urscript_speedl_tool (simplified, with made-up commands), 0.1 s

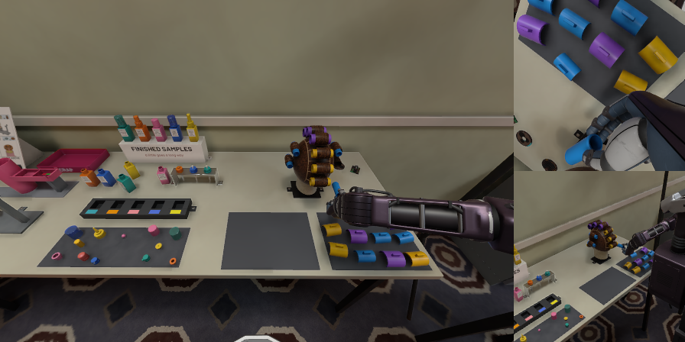R 259 446 379, 17 21 96, 6 97 -22, 14, tips 12 24 104, 21 50 106, 5 52 105, -9 35 47, -18 35 42. Base. Head 0 42. Camera 1336, 0 67 74, 100 0 0

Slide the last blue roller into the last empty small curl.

speedl(in_tool([0.057, -0.042, 0.076, 0.46, -0.26, -0.50]), a=5)
rq_move(255)
set_thumb([0.000, 0.000, 0.000])
set_index([0.000, 0.000, 0.000])
set_middle([0.000, 0.000, 0.000])
set_ring([0.000, 0.000, 0.000])
set_little([0.000, 0.000, 0.000])
set_base([0.000, 0.000, 0.00])
set_head([0.00, 0.00])
